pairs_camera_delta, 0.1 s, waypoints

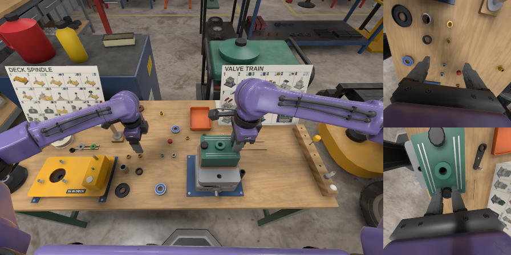R 146 53 555, 0 60 80, -4 -80 60, 24. L -206 55 686, 0 60 80, -1 -80 60, 80. Base. Camera 715, 0 -60 -80

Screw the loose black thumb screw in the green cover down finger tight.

R: position x=-1 y=+0 z=+0 rotation rx=+0.0 ry=+13.4 rz=+18.1 grip=-24 | L: position x=+0 y=+0 z=+0 rotation rx=+0.2 ry=+0.0 rz=+0.1 | base forward=+0 left=+0 turn_left=+0.0
